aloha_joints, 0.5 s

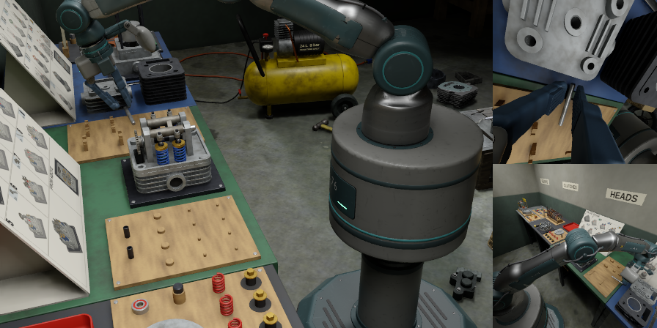R joints 26 57 52 -9 86 -120, 616 -324 29, -30 -3 -95, -95 -10 30, 16. Torso joints 53. Base. Camera 668 1071 635, -22 -83 -51, -96 27 -4
[0.447, 1.000, 0.910, -0.156, 1.496, -2.092, 0.17, 0.053, 0.000, 0.000, 0.000]

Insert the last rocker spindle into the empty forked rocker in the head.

[0.446, 1.000, 0.931, -0.160, 1.478, -2.086, 0.17, 0.053, 0.000, 0.000, 0.000]
